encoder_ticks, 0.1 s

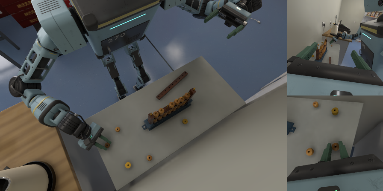R joints 28 59 -12 117 -121 54 0, 502 -341 839, 59 32 -74, 48 -88 0, 24. L joints 31 52 27 117 -42 80 -49, 374 306 1136, 14 -99 -7, -99 -14 -4, 110. Torso joints 416. Base. Camera 649 -208 1595, -34 19 -92, 51 86 -1
2370,2720,1912,3374,666,2662,2050,24,2399,2636,2351,3383,1566,2962,1490,110,416,0,0,2048

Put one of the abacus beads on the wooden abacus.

2380,2732,1921,3390,678,2681,2063,0,2398,2635,2351,3383,1566,2962,1490,110,416,0,0,2048
